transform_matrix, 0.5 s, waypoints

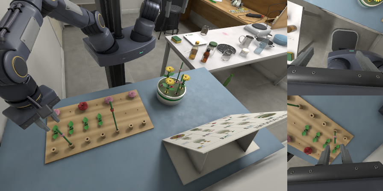R 525 -549 217, 0 0 -100, 42 -91 -1, 26. L 297 191 351, 0 0 -100, 0 -100 0, 110. Camera 863 -456 632, -49 41 -76, 59 81 6
right matrix: 0.906 0.423 -0.005 0.525 0.423 -0.906 0.005 -0.549 -0.002 -0.006 -1.000 0.217; gripper: 0.026
left matrix: 1.000 0.000 -0.002 0.297 0.000 -1.000 0.002 0.191 -0.002 -0.002 -1.000 0.351; gripper: 0.110

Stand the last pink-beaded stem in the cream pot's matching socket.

right matrix: 0.907 0.422 -0.004 0.526 0.422 -0.907 0.000 -0.548 -0.004 -0.002 -1.000 0.162
left matrix: 1.000 0.000 -0.001 0.296 0.000 -1.000 0.001 0.192 -0.001 -0.001 -1.000 0.351
